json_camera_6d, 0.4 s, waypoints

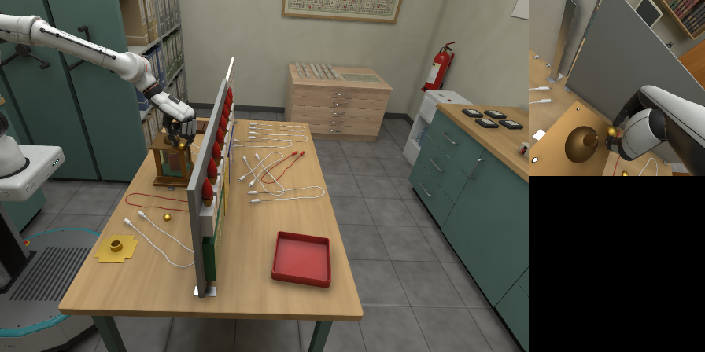R -305 -124 1128, -8 87 49, 100 6 6, 12, tips 23 43 176, 22 88 178, 8 63 99, -14 58 88, -31 58 79. Base. Camera 753, 6 -82 -57
{"arm": {"position": [-0.305, -0.124, 1.128], "rotation": [-0.018, -0.495, 0.869, 0.996, 0.063, 0.057], "gripper": 0.012, "thumb": [0.023, 0.043, 0.176], "index": [0.022, 0.088, 0.178], "middle": [0.008, 0.063, 0.099], "ring": [-0.014, 0.058, 0.088], "little": [-0.031, 0.058, 0.079]}, "base": [0.000, 0.000, 0.000]}

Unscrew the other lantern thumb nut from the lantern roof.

{"arm": {"position": [-0.305, -0.123, 1.129], "rotation": [-0.036, -0.494, 0.869, 0.996, 0.054, 0.072], "gripper": 0.000, "thumb": [0.019, 0.058, 0.173], "index": [0.026, 0.072, 0.174], "middle": [0.009, 0.063, 0.098], "ring": [-0.014, 0.058, 0.087], "little": [-0.030, 0.058, 0.079]}, "base": [0.000, 0.000, 0.000]}
